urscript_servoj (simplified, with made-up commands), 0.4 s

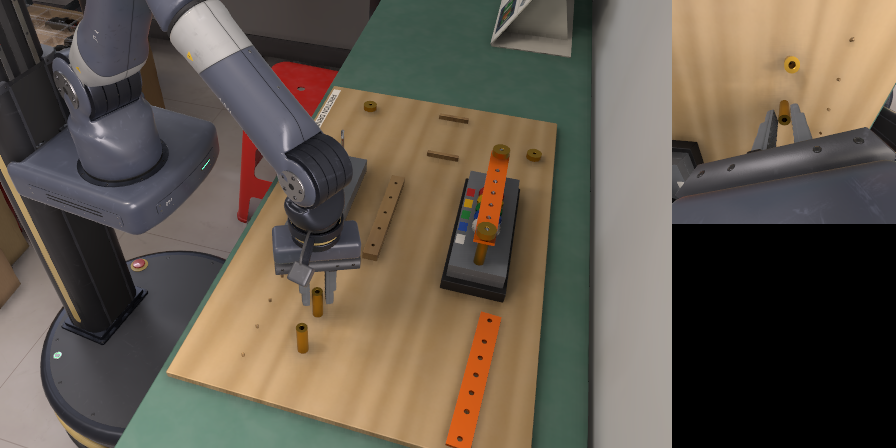R joints 19 44 78 0 58 41, 535 -166 857, 0 -1 -100, -87 -50 0, 22. Torso joints 447. Base. Camera 773 -647 1521, -29 66 -70, 92 40 0
servoj([0.3333, 0.7708, 1.3555, -0.0074, 1.0124, 0.7179])
rq_move(205)
set_torso([0.447])
set_base([0.000, 0.000, 0.0000])

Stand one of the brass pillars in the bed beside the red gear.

servoj([0.3322, 0.7702, 1.3589, -0.0084, 1.0097, 0.7192])
rq_move(255)
set_base([0.000, 0.000, -0.0001])
